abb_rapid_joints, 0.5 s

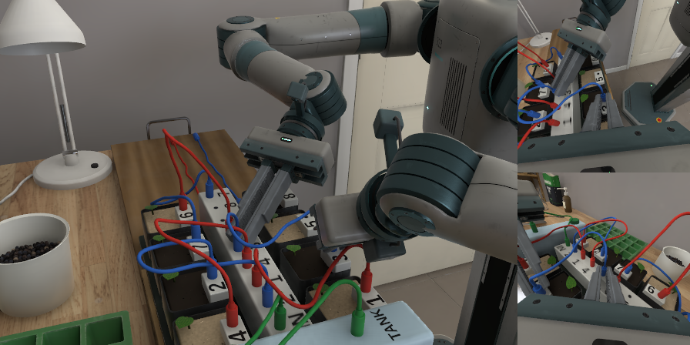R joints 87 -1 -94 115 -152 64 77, 506 307 130, 49 72 -50, 83 -56 0, 12. L joints 106 98 -100 131 -54 64 -51, 381 333 134, 14 -70 -70, -98 -20 0, 12. Torso joints 692. Base. Camera 499 880 520, -3 -89 -46, -100 3 -1
T_ROB_R: MoveAbsJ [87.5,-1.4,-93.7,114.9,-151.6,63.8,76.7], vmax, fine, tool0;
T_ROB_R: g_MoveTo 11.5;
T_ROB_L: MoveAbsJ [106.1,98.1,-100.3,131.5,-54.4,64.4,-50.9], vmax, fine, tool0;
T_ROB_L: g_MoveTo 11.5;
Set_torso [692.0];
Set_base [0.0,0.0,0.0];

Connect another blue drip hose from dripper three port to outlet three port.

T_ROB_R: MoveAbsJ [87.6,-1.5,-93.6,115.0,-151.4,63.9,76.8], vmax, fine, tool0;
T_ROB_R: g_MoveTo 26.5;
T_ROB_L: MoveAbsJ [106.1,97.9,-100.1,131.6,-54.8,64.6,-50.4], vmax, fine, tool0;
T_ROB_L: g_MoveTo 26.5;
Set_base [0.0,-0.2,0.0];
